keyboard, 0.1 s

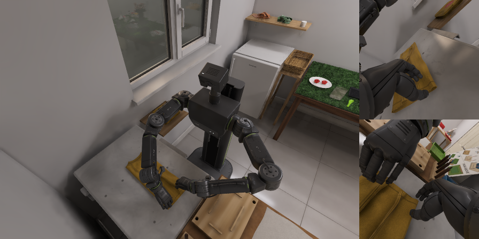R -97 939 326, -6 100 7, 70 9 -71, 31, tips 13 18 104, 18 61 105, 3 62 105, -11 62 102, -23 64 91. L 0 955 402, -8 99 6, 80 10 -59, 31, tips 13 -18 105, 18 -61 105, 3 -61 105, -10 -61 102, -23 -63 92. Base. Camera 1843, -2 72 69, 100 3 0

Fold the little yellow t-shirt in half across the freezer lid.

R> d2 f4 s2 L> f1 x1
